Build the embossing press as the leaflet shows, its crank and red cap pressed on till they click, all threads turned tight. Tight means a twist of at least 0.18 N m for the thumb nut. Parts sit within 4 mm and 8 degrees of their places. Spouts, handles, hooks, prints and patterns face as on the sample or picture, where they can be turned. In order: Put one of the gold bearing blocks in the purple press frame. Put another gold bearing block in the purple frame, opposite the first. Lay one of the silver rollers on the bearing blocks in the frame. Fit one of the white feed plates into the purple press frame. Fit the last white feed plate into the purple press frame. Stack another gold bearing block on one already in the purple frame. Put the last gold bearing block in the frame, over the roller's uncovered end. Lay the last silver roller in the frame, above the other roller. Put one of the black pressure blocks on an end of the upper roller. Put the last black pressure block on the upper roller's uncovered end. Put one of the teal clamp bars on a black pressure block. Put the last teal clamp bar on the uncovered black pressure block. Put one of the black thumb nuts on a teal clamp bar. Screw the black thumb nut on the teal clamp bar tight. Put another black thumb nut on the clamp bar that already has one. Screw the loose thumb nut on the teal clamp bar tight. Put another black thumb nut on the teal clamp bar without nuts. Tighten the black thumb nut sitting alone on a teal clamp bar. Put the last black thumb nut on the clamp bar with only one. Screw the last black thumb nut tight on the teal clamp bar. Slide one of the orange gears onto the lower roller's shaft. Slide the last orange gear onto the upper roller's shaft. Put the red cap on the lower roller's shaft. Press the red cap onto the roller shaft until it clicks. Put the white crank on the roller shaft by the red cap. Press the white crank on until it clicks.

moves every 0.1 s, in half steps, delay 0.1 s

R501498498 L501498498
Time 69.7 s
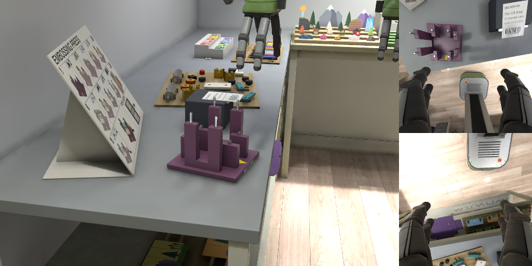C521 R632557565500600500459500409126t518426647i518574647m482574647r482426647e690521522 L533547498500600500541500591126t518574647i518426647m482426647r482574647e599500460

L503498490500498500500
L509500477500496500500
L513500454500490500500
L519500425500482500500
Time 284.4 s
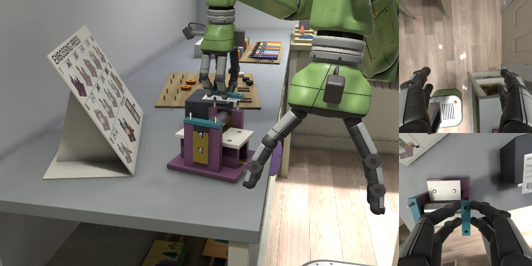C521 R511567497500600501543499590014t518486646i518516647m482516648r482485647e574523539 L535562376487597479404493528126t518574647i518426647m482426647r482574647e581538446

hold
hold
hold
R503498502498502499500
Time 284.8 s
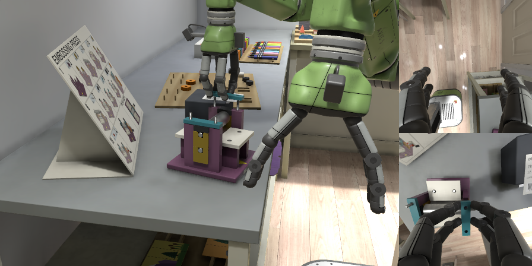C521 R511567497500600500543500590014t518486646i518516647m482516648r482485647e574523539 L535562376487597479404493528126t518574647i518426647m482426647r482574647e581538446

hold
R503502502
R502508501
R502514501
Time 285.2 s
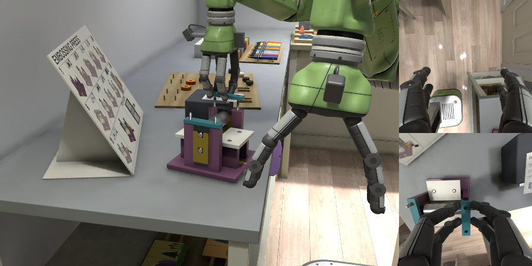C521 R512568497501600500543500590014t518486646i518516647m482516648r482485647e574524539 L535562376487597479404493528126t518574647i518426647m482426647r482574647e581538446

R503518502
R503522502
R502518501
R502512501
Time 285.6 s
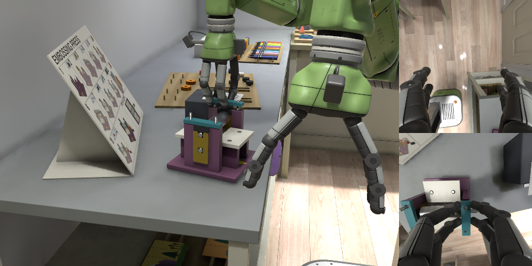C521 R512572497501600500543500590014t518486646i518516647m482516648r482486647e574526539 L535562376487597479404493528126t518574647i518426647m482426647r482574647e581538446

hold
R503500502
hold
hold
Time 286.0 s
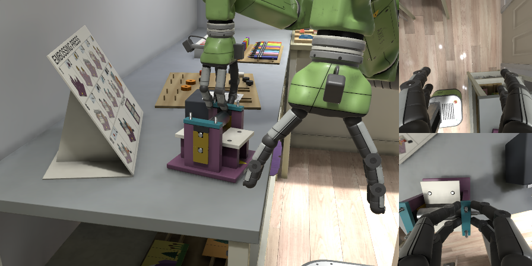C521 R512573497501600500543500590014t518486646i518516647m482516648r482486647e574527539 L535562376487597479404493528126t518574647i518426647m482426647r482574647e581538446

Rt500500501i500499500m500499499r500499500
Rr500499500
Rt500500499i500501500m500501500
Rt500500499m500501500
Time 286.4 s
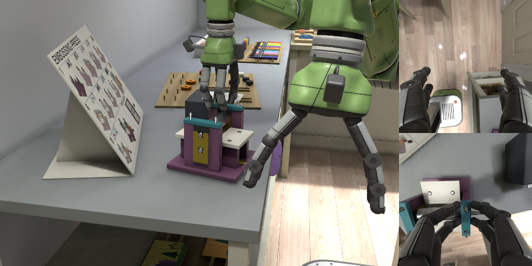C521 R512573497501600500543500590016t518485647i518517647m482517647r482484647e574527539 L535562376487597479404493528126t518574647i518426647m482426647r482574647e581538446

Rt500499499i500502500m500502500r500499500
Rt500497500i500502500m500503500r500498500
Rt500496500i500504500m500504500r500496500
Rm500504500r500496500
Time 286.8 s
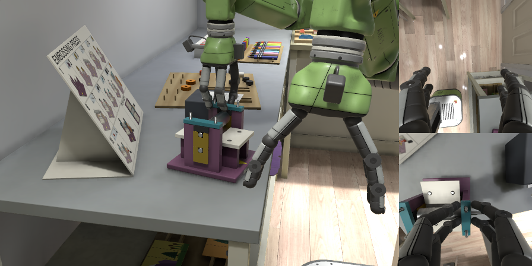C521 R512573497501600500543500590023t518481646i518520647m482520648r482482647e574527539 L535562376487597479404493528126t518574647i518426647m482426647r482574647e581538446

Ri500502499
Rt500499500m500501499
Rm500500499
Rt500499501
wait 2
R502484501t500495500i500505500m500504500r500495500
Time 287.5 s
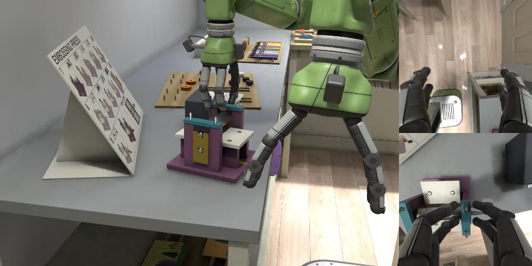C521 R512573497501600500543500590026t518479647i518521647m482522647r482479647e574527539 L535562376487597479404493528126t518574647i518426647m482426647r482574647e581538446

R501468505
R501456522500504500500i500504500
R499452541501508498500
R495462567501512498500
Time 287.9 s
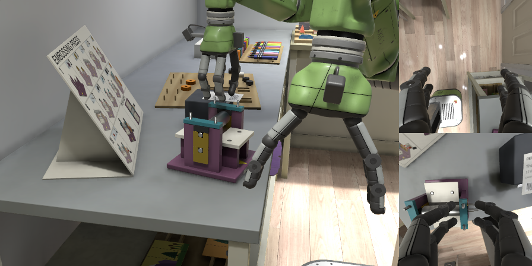C521 R511565501501600500546500589035t518474647i518526647m482525647r482475647e574522541 L535562376487597479404493528126t518574647i518426647m482426647r482574647e581538446

R492476591500518500500
R491486604500522500500
R492490607502522501500
R492494607503522499500
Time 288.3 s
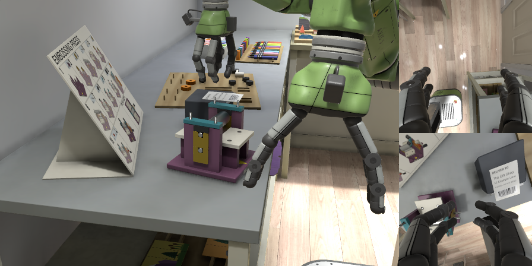C521 R508561525500600499560500580036t518474647i518526647m482525647r482475647e577521552 L535562376487597479404493528126t518574647i518426647m482426647r482574647e581538446

R494498606501522498500
R500502605500522500500
R507506605502522501500
R511510605503522499500
